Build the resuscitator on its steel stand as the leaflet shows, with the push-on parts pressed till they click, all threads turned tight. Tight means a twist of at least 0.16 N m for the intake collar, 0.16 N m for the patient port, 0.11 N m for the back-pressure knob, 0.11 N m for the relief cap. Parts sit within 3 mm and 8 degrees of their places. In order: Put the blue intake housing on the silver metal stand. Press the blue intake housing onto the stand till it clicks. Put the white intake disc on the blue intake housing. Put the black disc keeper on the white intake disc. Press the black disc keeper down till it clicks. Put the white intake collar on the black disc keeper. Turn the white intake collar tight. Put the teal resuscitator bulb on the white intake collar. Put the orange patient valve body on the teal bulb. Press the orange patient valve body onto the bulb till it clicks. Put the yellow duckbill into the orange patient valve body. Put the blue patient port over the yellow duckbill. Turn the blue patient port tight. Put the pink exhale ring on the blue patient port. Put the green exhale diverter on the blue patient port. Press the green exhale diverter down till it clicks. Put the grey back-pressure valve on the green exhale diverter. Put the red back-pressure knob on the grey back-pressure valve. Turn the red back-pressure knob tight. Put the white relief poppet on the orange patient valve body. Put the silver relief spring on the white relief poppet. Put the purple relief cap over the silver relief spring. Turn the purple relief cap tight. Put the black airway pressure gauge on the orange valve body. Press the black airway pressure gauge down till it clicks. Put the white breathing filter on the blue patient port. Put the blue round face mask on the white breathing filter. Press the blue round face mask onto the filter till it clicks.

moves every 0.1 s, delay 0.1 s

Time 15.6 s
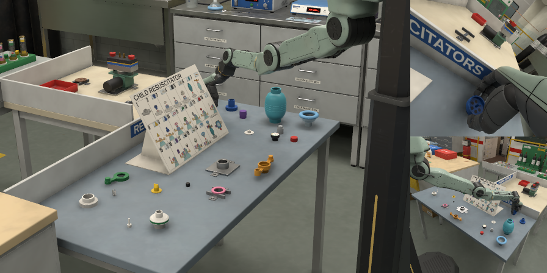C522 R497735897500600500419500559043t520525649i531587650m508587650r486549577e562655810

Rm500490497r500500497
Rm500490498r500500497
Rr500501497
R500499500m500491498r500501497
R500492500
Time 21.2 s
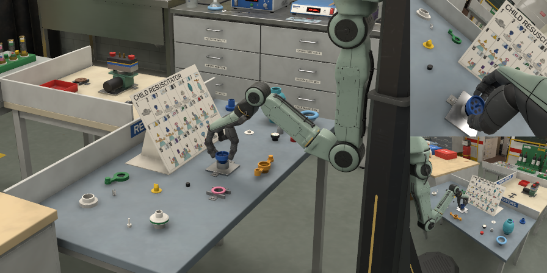C522 R510730768500600500412500548042t520525648i531586650m508586650r486551567e608712726

R500506500
R500505500t500514498i499493499m500493498
Rt500505500i500498500m500498500
Rt500499500i500501500m500501500
hold
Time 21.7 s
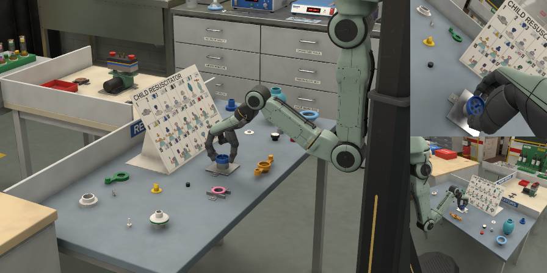C522 R510732768500600500412500548043t519524649i531586650m508586650r486551567e609712726

Ri500501500m500501500
Rt500500499i500501500m500501500
Rt500498500i500503500m500503500
Rt500496500i500505500m500505500
Ri500503500m500504500
Rt500498500i500502500m500503500r500498504
Ri500501500r500497507
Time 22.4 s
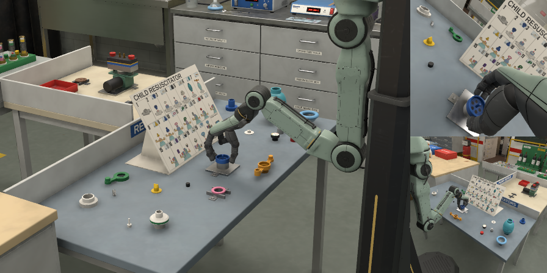C522 R510733768500600500412500548053t519519648i531591650m508592650r486551567e609712726

Rt500501500r500497508
Rr500499507
Rr500500505
Rr500501504
hold
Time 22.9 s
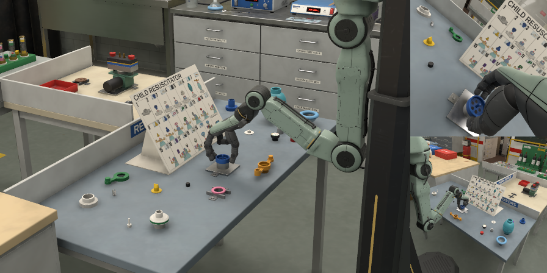C522 R510733768500600500412500548054t519520648i531592650m508593650r486548577e609712726

R500496500r500500501
R500491500
R500489500
R500490500
R501493500
